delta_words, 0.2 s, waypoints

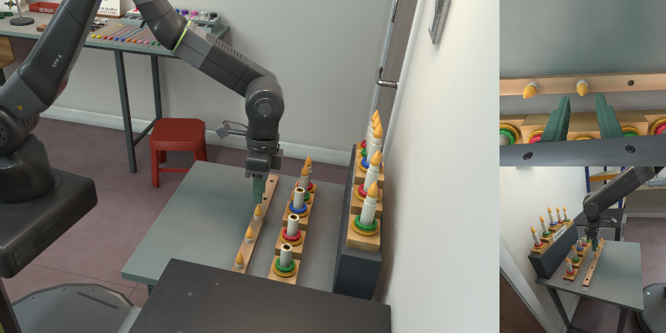R 42 588 800, 0 100 0, 20 0 98, 30. Base. Camera 680, 2 54 84, 100 -4 0

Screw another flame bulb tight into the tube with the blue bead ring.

R left 1 down 9 ccw 7 B500500500
